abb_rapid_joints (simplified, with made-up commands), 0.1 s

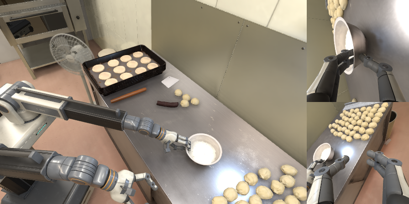R joints -5 103 203 4 -52 108, 844 -85 202, 77 12 -63, -10 -95 -30, 41, tips 0 -30 146, 12 29 146, -12 29 146. L joints 2 87 265 -7 -30 9, 939 223 54, 83 10 -54, -54 -8 -84, 3, tips 0 10 145, 12 -10 146, -12 -10 147. Torso joints 509. Camera 904 -268 854, -19 67 -72, 96 28 0
T_ROB_R: MoveAbsJ [-5.2,102.9,202.9,3.7,-52.0,108.3], v10, fine, tool0;
T_ROB_R: g_MoveTo 41.4;
T_ROB_R: Set_thumb [0.0,-29.6,145.8];
T_ROB_R: Set_index [11.5,28.9,146.4];
T_ROB_R: Set_middle [-11.5,29.1,146.3];
T_ROB_L: MoveAbsJ [2.4,87.4,265.4,-7.2,-30.4,9.4], v10, fine, tool0;
T_ROB_L: g_MoveTo 3.2;
T_ROB_L: Set_thumb [0.0,10.4,144.6];
T_ROB_L: Set_index [11.5,-10.2,146.0];
T_ROB_L: Set_middle [-11.5,-9.6,146.6];
Set_torso [509.4];

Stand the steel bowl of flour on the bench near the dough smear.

T_ROB_R: g_MoveTo 42.1;
T_ROB_R: Set_thumb [0.0,-29.2,145.3];
T_ROB_R: Set_index [11.5,29.0,146.3];
T_ROB_R: Set_middle [-11.5,29.3,146.4];
T_ROB_L: MoveAbsJ [2.4,88.3,263.4,-6.8,-31.7,9.1], v80, fine, tool0;
T_ROB_L: g_MoveTo 0.0;
T_ROB_L: Set_thumb [0.0,-9.6,133.4];
T_ROB_L: Set_index [11.5,5.6,138.6];
T_ROB_L: Set_middle [-11.5,8.5,137.9];
